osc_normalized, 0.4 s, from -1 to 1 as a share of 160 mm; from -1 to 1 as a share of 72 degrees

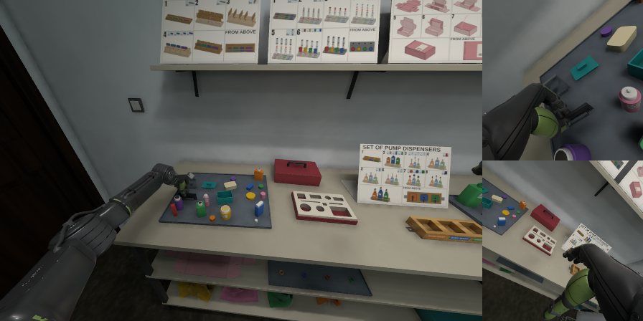R 333 -335 464, -1 0 -100, 100 0 -1, 96, tips 15 -12 123, 21 106 124, 4 106 125, -13 107 122, -28 104 102. L 674 399 52, 0 0 -100, -99 -11 0, 1, tips 15 -38 124, 23 -54 125, 7 -54 125, -9 -40 59, -21 -40 54. Base. Head 10 30. Camera 112 15 605, 85 15 -51, 17 -99 0

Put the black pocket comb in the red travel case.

[0.000, 0.000, 0.000, 0.000, 0.000, 0.000, -1.00, 0.000, 0.000, 0.000, 0.000, 0.000, 0.000, 0.000, 0.000, 0.000, 0.000, 0.000, 0.000, 0.000, 0.000, 0.000, 0.004, -0.001, 0.166, 0.000, 0.000, 0.000, 1.00, 0.000, 0.000, 0.000, 0.000, 0.000, 0.000, 0.000, 0.000, 0.000, -0.006, -0.010, -0.013, -0.003, -0.012, -0.021, 0.000, 0.000, 0.000, 0.000, 0.000]
